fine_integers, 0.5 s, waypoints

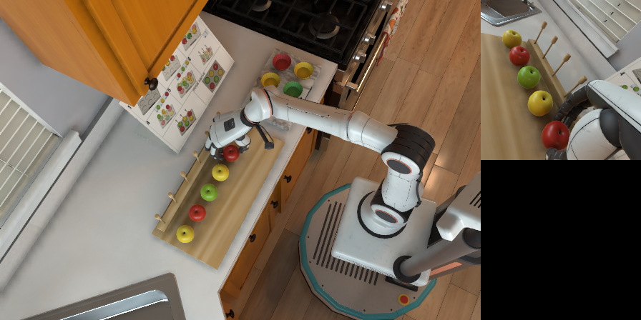R 607 -1 53, 0 1 -100, 87 49 0, 48, tips 21 32 176, 34 102 178, 9 101 177, -14 57 87, -30 57 78. Base. Camera 274 475 1460, 19 -30 -93, -93 -35 -8
60656,-62,5319,-15782,-27078,-142,4815,2120,3225,17603,3374,10228,17762,889,10113,17712,-1383,5688,8725,-2986,5689,7850,0,0,0

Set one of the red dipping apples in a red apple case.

60371,-1331,11364,-15784,-27081,-142,3295,2154,3996,17516,3290,9609,17760,888,9767,17620,-1421,5840,8075,-3022,5865,7317,3,0,0
